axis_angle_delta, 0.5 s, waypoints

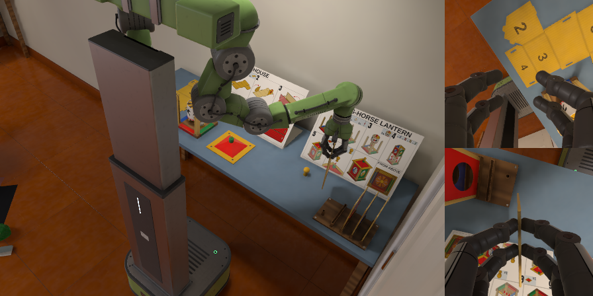R 367 -476 263, -1 -4 -100, -25 97 -4, 0, tips 18 -6 146, 18 8 147, -18 7 146, -18 -6 146. L 337 504 282, 0 0 -100, 84 -55 0, 39, tips 18 28 146, 18 -27 147, -18 -27 147, -18 27 147. Base. Camera -667 -729 1160, 59 44 -68, 62 -78 4

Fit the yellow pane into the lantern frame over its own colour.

right position: 9.1 16.7 3.6; rotation: 0.06 0.03 1.00 18.8; thumb: 0.0 2.1 -1.3; index: 0.0 -3.3 -2.1; middle: 0.0 -3.0 -1.9; ring: 0.0 2.9 -1.9
left position: 0.0 0.0 0.0; rotation: -0.49 -0.87 0.09 0.1; gripper: 3.9; thumb: 0.0 0.0 0.0; index: 0.0 0.0 0.0; middle: 0.0 0.0 0.0; ring: 0.0 0.0 0.0
